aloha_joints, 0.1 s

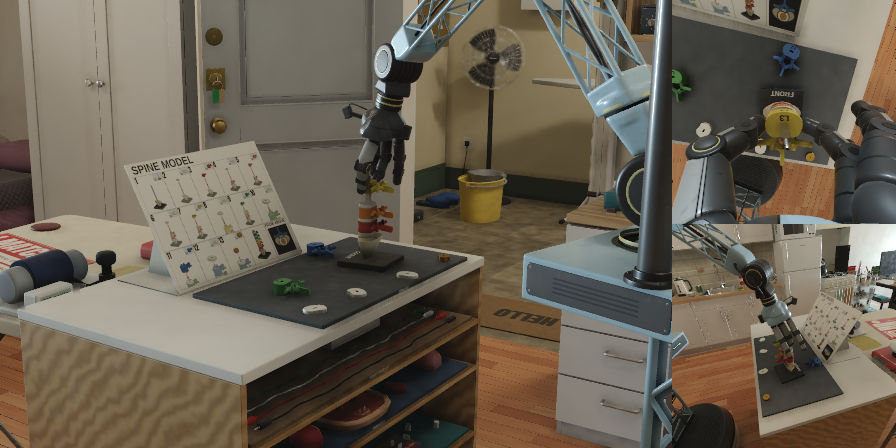R joints -17 27 -18 103 20 39 54, 766 58 206, 24 8 -97, 40 -92 2, 42, tips 0 -34 176, 30 95 176, 0 31 178, -30 95 176. Torso joints 477. Base. Camera -864 1511 638, 75 -62 -24, -64 -77 0
[-0.304, 0.463, -0.320, 1.802, 0.345, 0.677, 0.940, 0.27, 0.000, -0.034, 0.176, 0.030, 0.095, 0.176, 0.000, 0.031, 0.178, -0.030, 0.095, 0.176, 0.477, 0.000, 0.000, 0.000]

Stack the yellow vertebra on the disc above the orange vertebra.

[-0.311, 0.482, -0.329, 1.816, 0.375, 0.647, 0.913, 0.18, 0.000, -0.024, 0.173, 0.030, 0.095, 0.176, 0.000, 0.014, 0.173, -0.030, 0.095, 0.176, 0.477, 0.000, 0.000, 0.000]
